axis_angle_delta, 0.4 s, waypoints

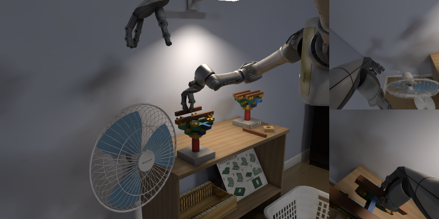R 635 -271 264, 0 0 -100, 83 -56 0, 13, tips 16 35 134, 25 63 135, 7 64 135, -11 46 60. L 600 270 629, 0 0 -100, -100 0 0, 104, tips 9 10 133, 25 -112 135, 6 -113 135, -11 -113 131. Base. Camera 272 1029 629, 35 -90 -26, -94 -35 -5

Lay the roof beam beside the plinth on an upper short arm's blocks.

right position: 0.1 0.0 -0.8; gripper: 0.0; thumb: 0.0 2.1 -0.7; index: -0.2 -1.1 -0.4; middle: 0.0 -0.9 -0.4; ring: 0.0 0.0 0.0
left position: 0.0 0.0 0.0; rotation: 0.09 -0.79 0.60 0.1
base: 0.1 0.0 0.0
